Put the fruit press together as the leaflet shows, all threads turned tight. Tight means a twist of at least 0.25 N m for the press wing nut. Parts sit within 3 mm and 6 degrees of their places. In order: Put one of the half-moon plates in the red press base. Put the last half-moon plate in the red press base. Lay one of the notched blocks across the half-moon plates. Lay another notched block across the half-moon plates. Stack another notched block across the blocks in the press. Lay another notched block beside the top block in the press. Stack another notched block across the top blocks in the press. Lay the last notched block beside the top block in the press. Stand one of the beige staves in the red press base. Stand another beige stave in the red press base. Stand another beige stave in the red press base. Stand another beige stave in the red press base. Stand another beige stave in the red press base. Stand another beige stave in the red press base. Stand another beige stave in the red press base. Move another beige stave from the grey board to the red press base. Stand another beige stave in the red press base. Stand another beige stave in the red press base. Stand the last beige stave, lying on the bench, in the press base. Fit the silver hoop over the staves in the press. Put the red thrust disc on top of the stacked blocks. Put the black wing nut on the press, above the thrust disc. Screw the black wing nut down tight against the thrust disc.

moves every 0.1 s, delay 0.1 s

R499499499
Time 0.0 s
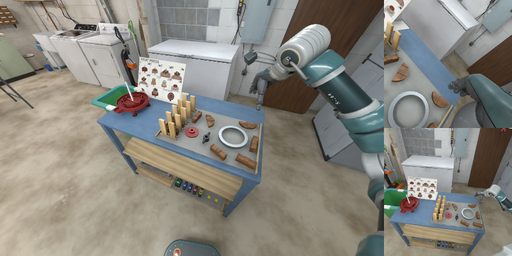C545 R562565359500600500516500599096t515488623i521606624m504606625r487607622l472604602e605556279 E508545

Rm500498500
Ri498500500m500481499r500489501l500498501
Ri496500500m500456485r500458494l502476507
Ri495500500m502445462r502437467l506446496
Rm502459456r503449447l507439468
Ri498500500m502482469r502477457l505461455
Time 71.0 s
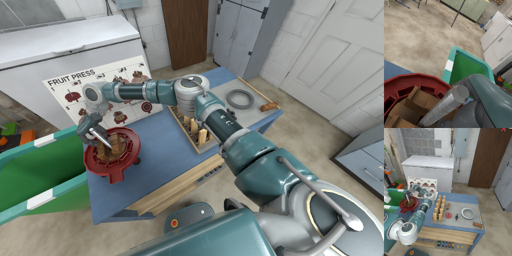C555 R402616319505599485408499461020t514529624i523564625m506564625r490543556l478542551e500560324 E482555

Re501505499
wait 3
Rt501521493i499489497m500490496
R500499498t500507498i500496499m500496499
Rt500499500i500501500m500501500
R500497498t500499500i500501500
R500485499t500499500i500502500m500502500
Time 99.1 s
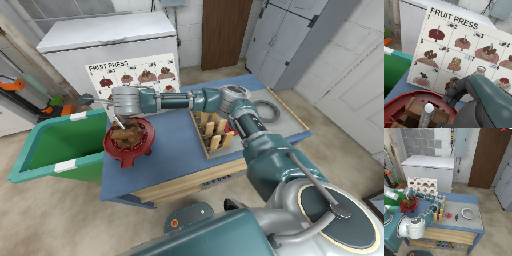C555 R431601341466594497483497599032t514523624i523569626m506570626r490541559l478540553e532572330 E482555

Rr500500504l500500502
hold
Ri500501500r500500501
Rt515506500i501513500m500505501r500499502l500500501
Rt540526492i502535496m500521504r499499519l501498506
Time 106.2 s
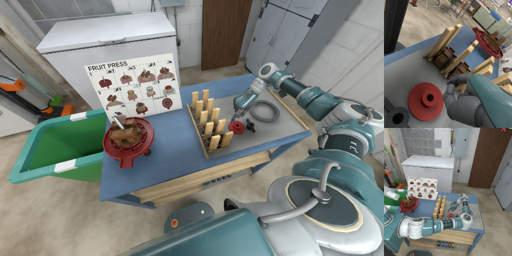C555 R560625361500600500410500455000t533578595i529610621m505540564r491537559l478537555e601565300 E482555

R461496489500511500500
R474503492500507500500
R488504496500504501500
R496502498
hold
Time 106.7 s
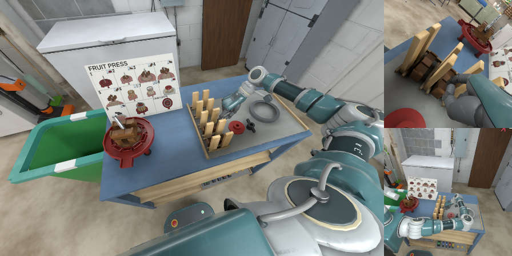C555 R546624358500600499405500469000t533578595i529610621m505540564r491537559l478537555e603564298 E482555

hold
R498508498
R498516498
R499519498
R501514499
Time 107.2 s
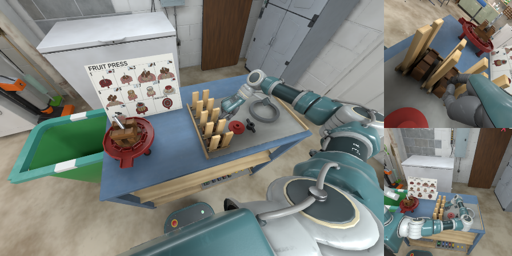C555 R545628358500600499405500469000t533578595i529610621m505540564r491537559l478537555e602565298 E482555

R507508500
R513502501
R518501503501500499500
R520500503i499497501
R519500503i499496502
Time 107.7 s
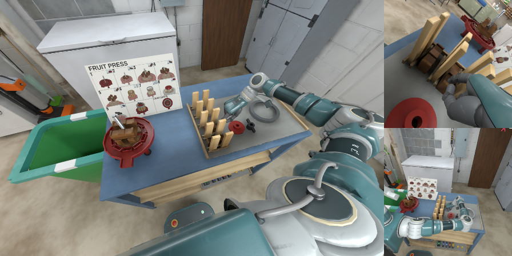C555 R551631359500600500405500469000t533578595i529613620m505540564r491537559l478537555e603566297 E482555

R517500502i499495502
R510500501i500495502
Ri500494502
R501501499
Ri500494502
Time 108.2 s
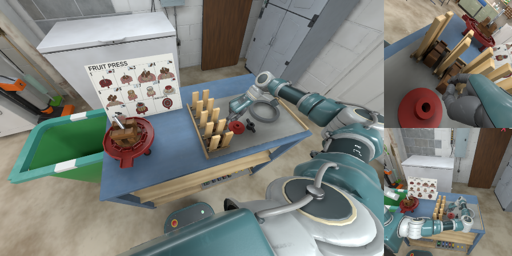C555 R556631360500600500405500469000t533578595i529611621m505540564r491537559l478537555e603566297 E482555

R500500499
R499496498
R499493498
R498494498
R498494499i500501500
R499483499i500503499
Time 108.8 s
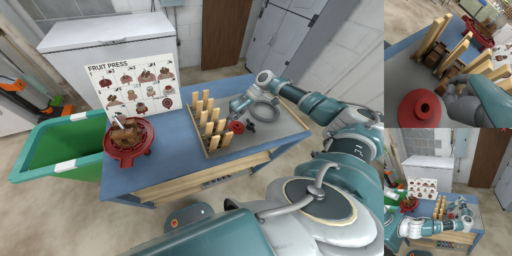C555 R556629360500600500405500469000t533578595i529606623m505540564r491537559l478537555e603565296 E482555

R499468498i500503499
R499453495499501500500i500502499e506485495
R497446490498503500500e507481495
R495447477494507498500i500501500
R492458463490512497500
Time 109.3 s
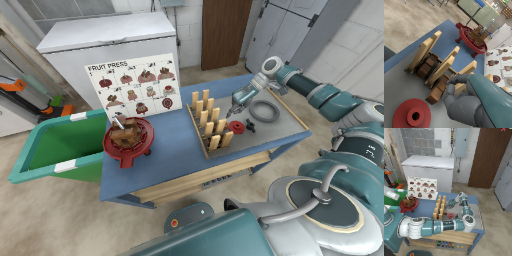C555 R556612358500600499404500471000t533578595i529609621m505540564r491537559l478537555e606559294 E482555

R491486454488515498500
R491515454488515498500
R493539466491511499500
R495548481495506500500
R498545492
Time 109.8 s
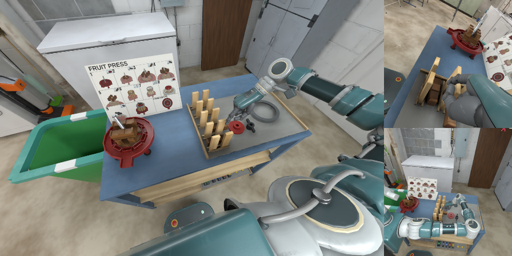C554 R552610339502598481400501493000t533578595i529610622m505540564r491537559l478537555e613553283 E482555

R499535496499501500500
R499519498
R499507498
hold
hold
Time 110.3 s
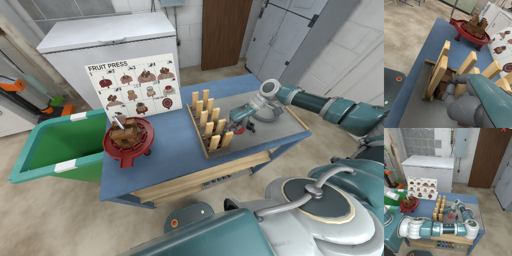C555 R551625337501598479400500495000t533578595i529610622m505540564r491537559l478537555e612555284 E482555

hold
hold
hold
R500499500
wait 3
R498508498
R498516498
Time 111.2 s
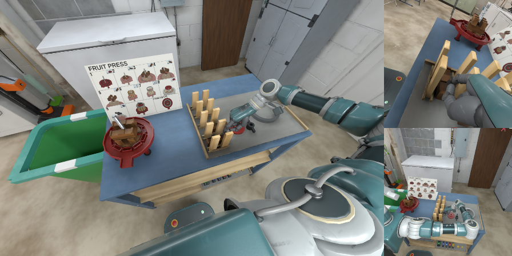C555 R551625337501598479400500495000t533578595i529610622m505540564r491537559l478537555e612555284 E482555

R499518498
R501514499
R506508501
R512503503
R517500504
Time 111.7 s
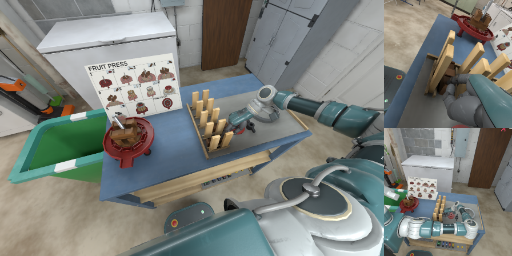C555 R552632337501598479400500495000t533578595i529611621m505540564r491537559l478537555e611557285 E482555

R518500504
R518500505
R517500505
R516500504i499497501
R514500503
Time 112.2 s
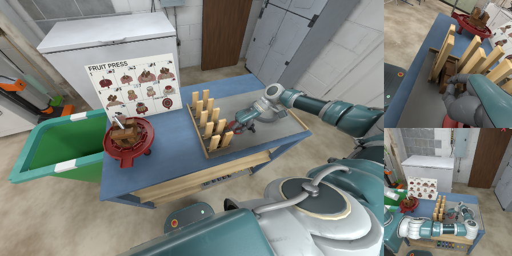C554 R561632340501598479400500495000t533578595i529612621m505540564r491537559l478537555e612557284 E482555

R509500501i499496501
Ri499496501
Ri499496501
Ri499496501
R499499499i499496502
R499496499i499495502
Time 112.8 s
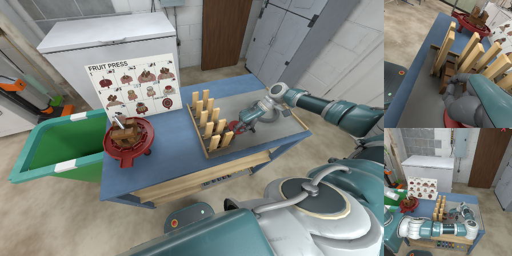C554 R565632341501598479400500495000t533578595i529611620m505540564r491537559l478537555e612557284 E482555

R498492499
R498493499
R498494498i500502500
R499488498i500503499
R500480499
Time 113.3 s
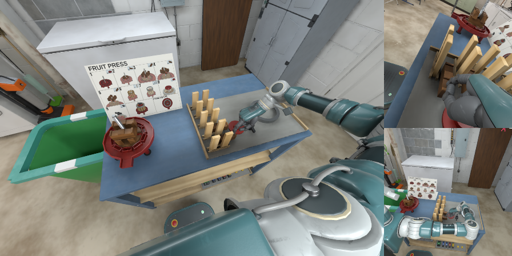C555 R565629341501598479400500495000t533578595i528608622m505540564r491537559l478537555e612556284 E482555

R500484499i500502499
R499493499
hold
hold
hold
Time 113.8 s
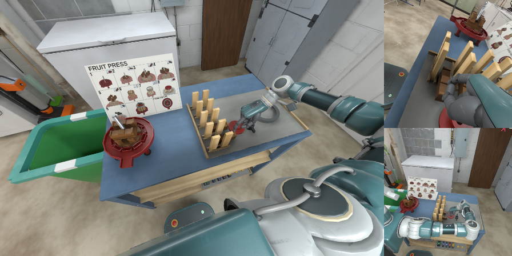C555 R565624341501598479400500495000t533578595i528610621m505540564r491537559l478537555e613554283 E482555

Rt499493508i500499501m500499504
Rt497472523i498498502m500500522r500501501
Rt490438531i496497502m500526552l500501501
Rt487424521i496496502m501559554r500502504l500501503
Rt486439507m501558536r500501504l501501502
Rt490465497m501537510r500501505l501501504
